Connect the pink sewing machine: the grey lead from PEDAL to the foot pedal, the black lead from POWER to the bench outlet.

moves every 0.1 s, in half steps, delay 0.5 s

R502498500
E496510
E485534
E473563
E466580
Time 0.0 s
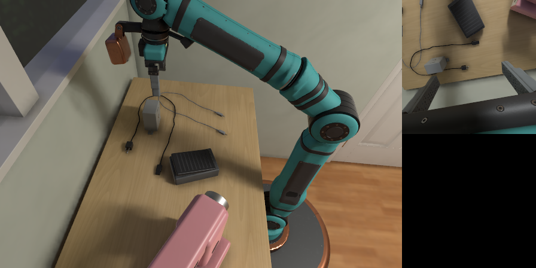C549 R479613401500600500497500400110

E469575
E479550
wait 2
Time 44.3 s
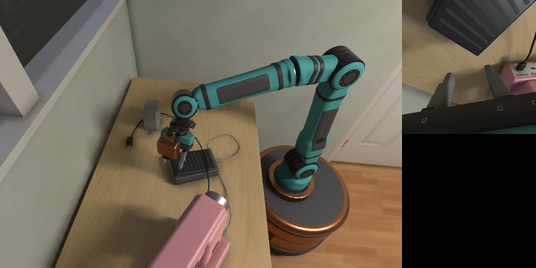C549 R485691383485589457595500468054

R386506600508474501500
R396512590506476501500
R416524573502482500500
R439538554496488500500
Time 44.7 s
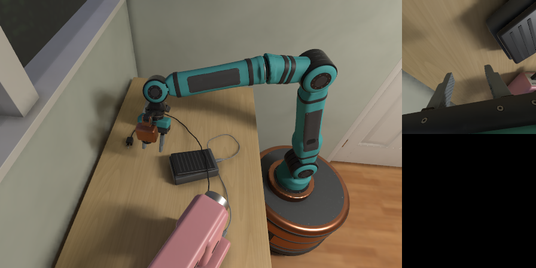C549 R465690399493591459599500483054

R462544536494494500500
R480538520492496500500
R490526510
R496514504
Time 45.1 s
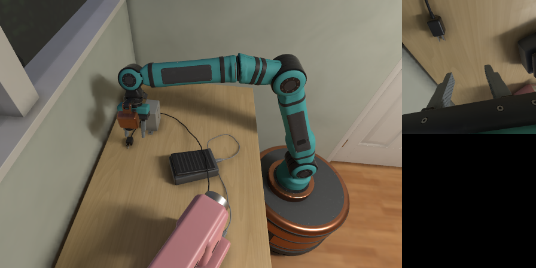C549 R447691415499592461600500498054

hold
hold
hold
hold
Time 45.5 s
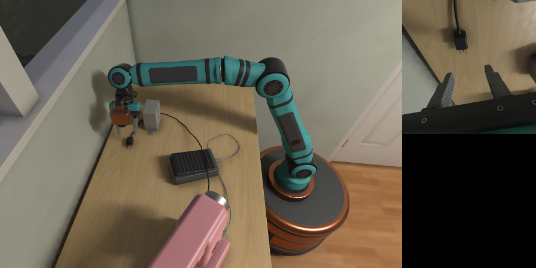C549 R438698422502591459600500503054

R498508492502498502509
R496518490504494502500
R498532506500484502500
R503542530496474500500
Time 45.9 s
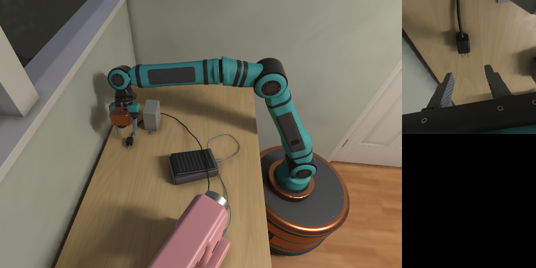C549 R438700423502591458600500504054

R505552538492474499500
R505558531492482499500
R504554515492490499500
R503548507494496499500
R504536503
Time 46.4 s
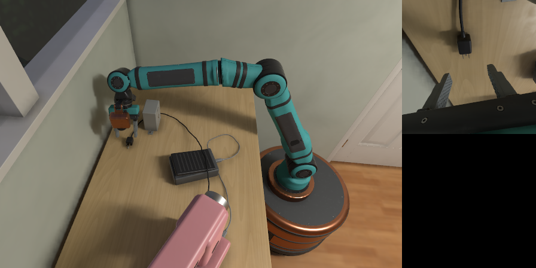C549 R437702422502591459600500507063

R502524500496500499500
hold
hold
R502500500
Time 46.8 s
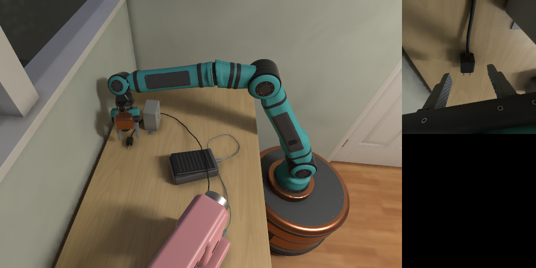C549 R437711427508589456598501518063

hold
hold
R502496500500500500460
R502496500500500500460
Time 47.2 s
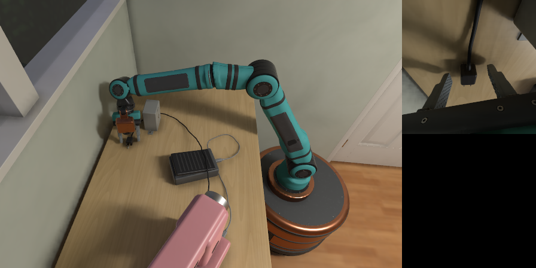C549 R438716427508588454598500519063

R502496500500500500460
R502498500500500500467
hold
hold
R502490500504500501500
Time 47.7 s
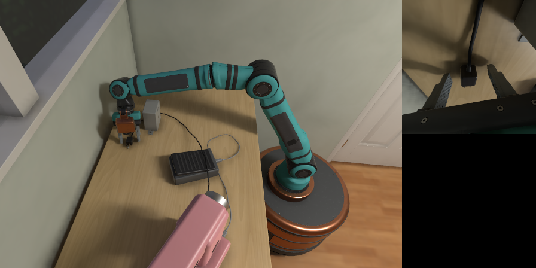C549 R438717427508588454598500519055

R502478500510500502500
R498456502512508502500
R489436502512524502500
R483416515506542501500
R482402538500558500500
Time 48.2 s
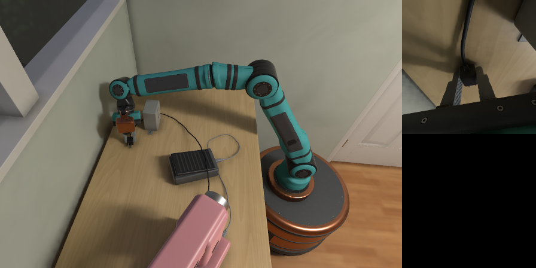C549 R438716427509588454598500519025

R490394569496568502500
R499390598494570502500
R513394617494570503500
R529402629494570503500
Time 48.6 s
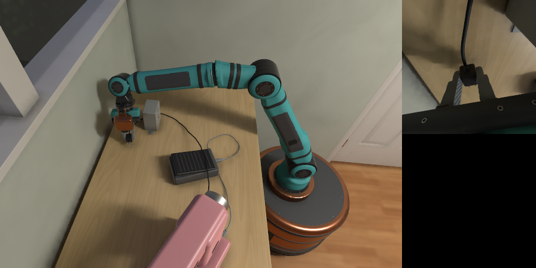C549 R437710427505591458599500512025

R549418634497570503500
R572434633499572503500
R597456623501574502500
R616476611500574500500
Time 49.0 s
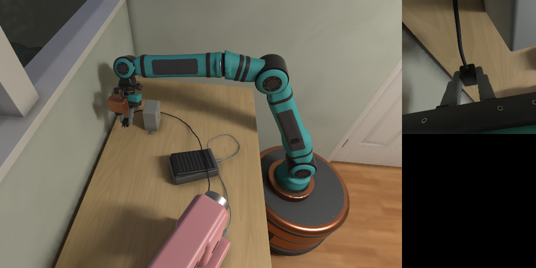C549 R435694438490590458597500477025

R634490585502574499500
R649500555501574499500
R655508517504574498500
R654514476504574498500
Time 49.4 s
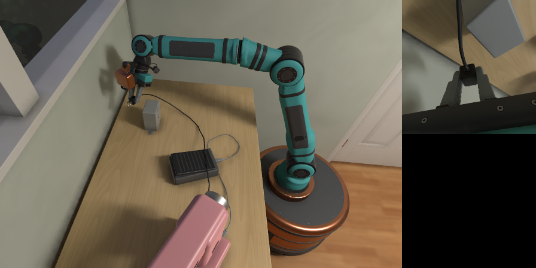C549 R442682459473589462581500442025

R638532445504572497500
R615560424502568496500
R588584420501560498500
R557598426500550500500
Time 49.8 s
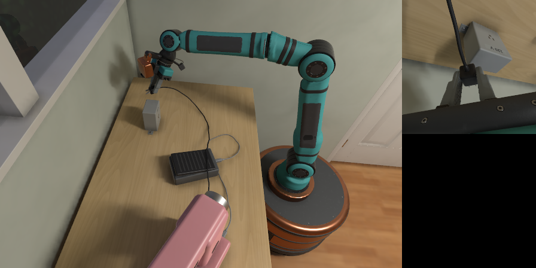C549 R462680472461589476552499414025

R526594443500538504500
R495582464500524506500
R478562480500512508500
R474542491500504508500
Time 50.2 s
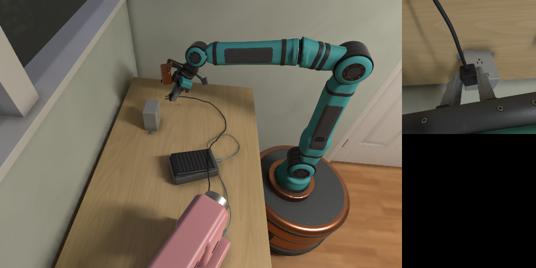C549 R483686465456590493515500401025

R480526497
hold
hold
hold
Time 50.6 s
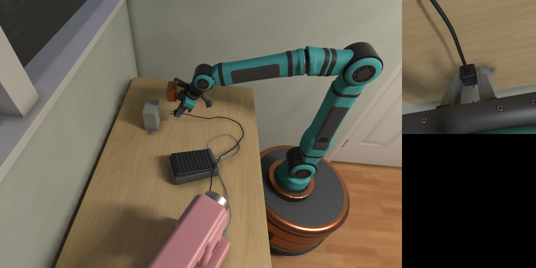C549 R487701456454589503495500400025

hold
hold
hold
hold
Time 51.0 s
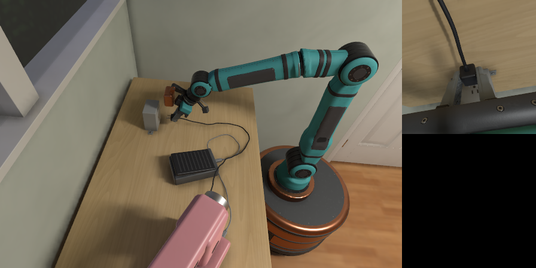C549 R484706455452588503494500400025

R488498501500502500500
R476498501500502498500
R464500502
R462500503500502498500
R466500502
R472498502
R476496502
R480498502
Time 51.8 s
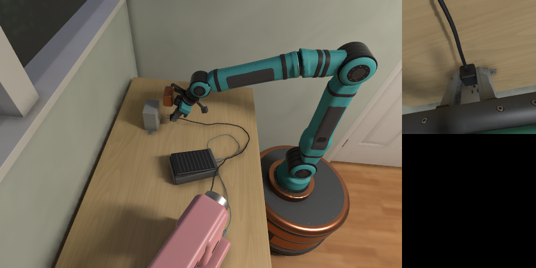C549 R482706456452588503493500400025

R480498502
R482498501
R482498503500500502500
R480498504
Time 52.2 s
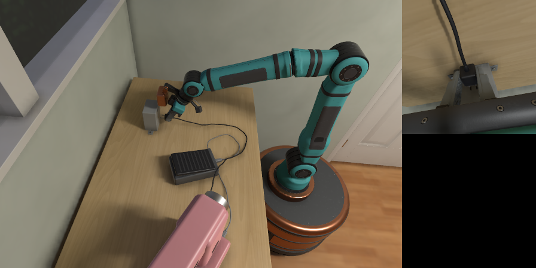C549 R476706456453588504492500400025

R480500502
R478500502
R478502502500500504500
R478502504
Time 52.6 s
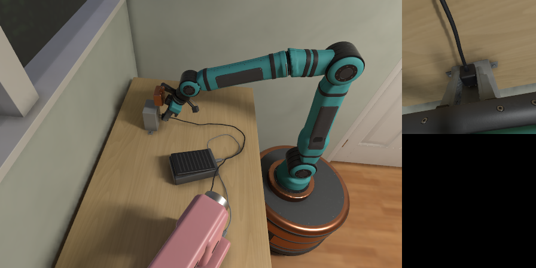C549 R473706456453588504492500400025

R480502503
hold
hold
hold
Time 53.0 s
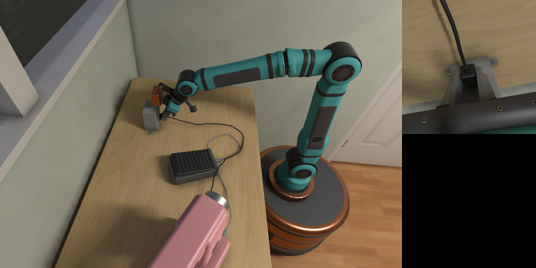C549 R471706456453588504493500400025

hold
R492500501
R496500500
R502498500
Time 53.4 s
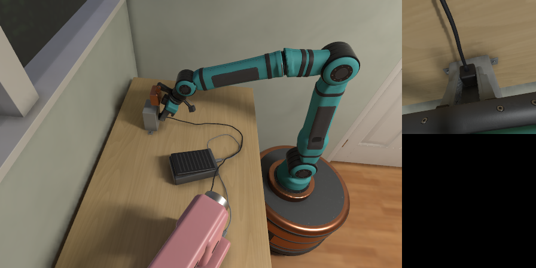C549 R470706456453588503493500400025

R506496500
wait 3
R504496502500502502526
hold
R504496500
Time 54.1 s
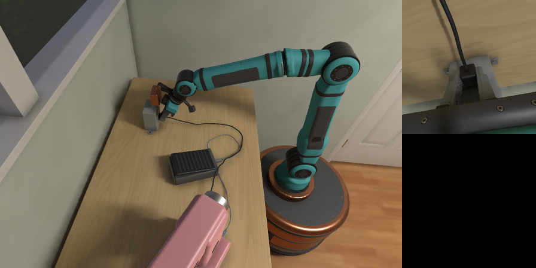C549 R470706456452588504493500400025

hold
R506494500
R512484499
R522468498
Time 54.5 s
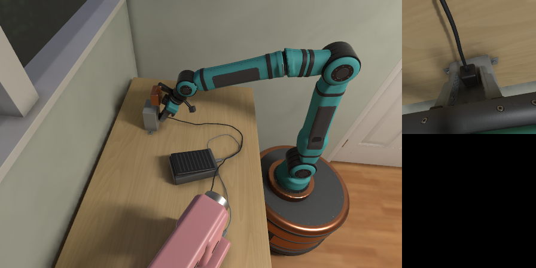C549 R470706457452587504492500400048

R532448497
R544426494
R551400492500500498500
R553378488500500496500
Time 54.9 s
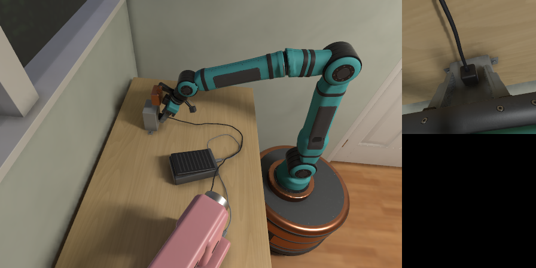C549 R470706457451587504492500400051

R547362484500500494500
R541356481499498492500
R534350479499498490500
R532350477499500490500
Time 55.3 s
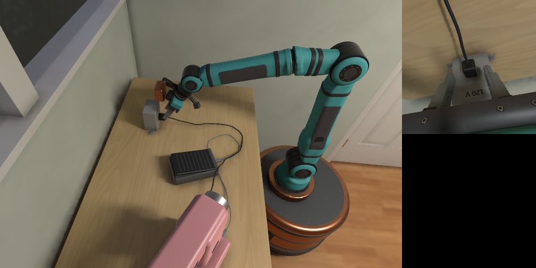C549 R475698456451587504492500400051

R530352476499500490500
R528360478499500490500
R527372480499500492500
R523390484499500492500
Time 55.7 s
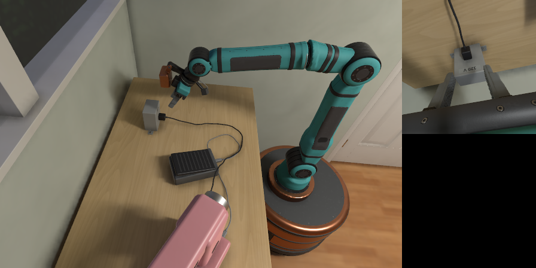C549 R482677454454589504492500400051

R519408486500500494500
R515428489
R511448491500500496500
R508466495
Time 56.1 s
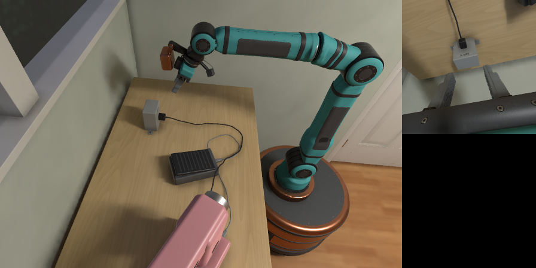C549 R487654450459591503492500400051

hold
hold
hold
hold
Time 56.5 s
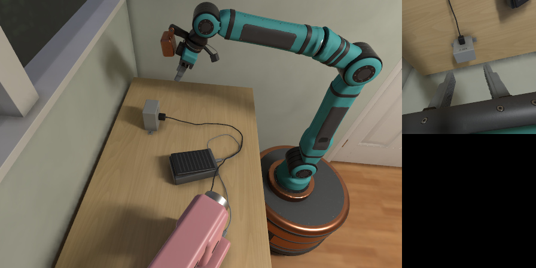C549 R489640448462592503492500400051

R502496500500500500540
R502496500500500500540
R502498500500500500540
R504498500500500500536
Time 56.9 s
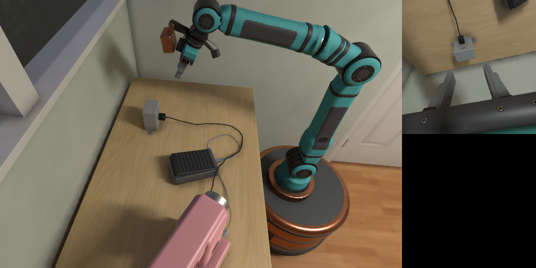C549 R490637448463593503492500400051

hold
hold
R502498500
hold
hold
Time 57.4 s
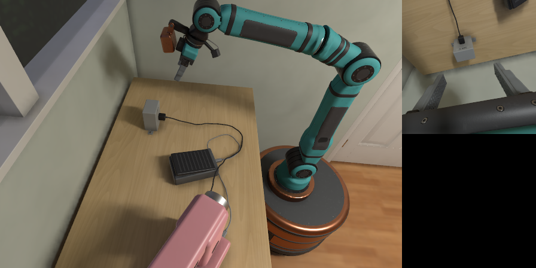C549 R490637447463593503492500400092

hold
hold
hold
hold
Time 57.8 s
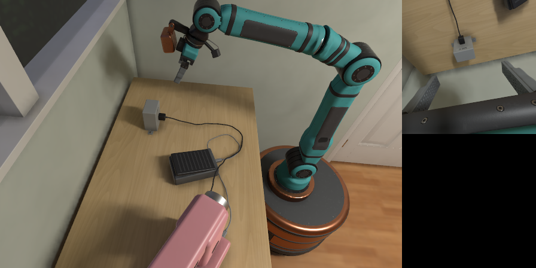C549 R490637447463593503492500400110

hold
hold
hold
hold
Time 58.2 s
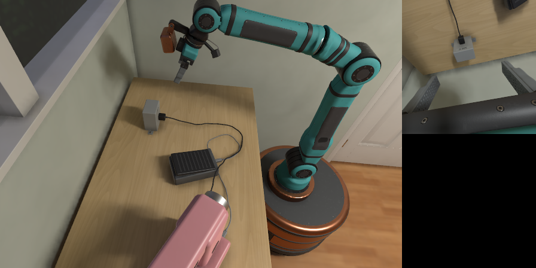C549 R490637447463593503492500400110

done
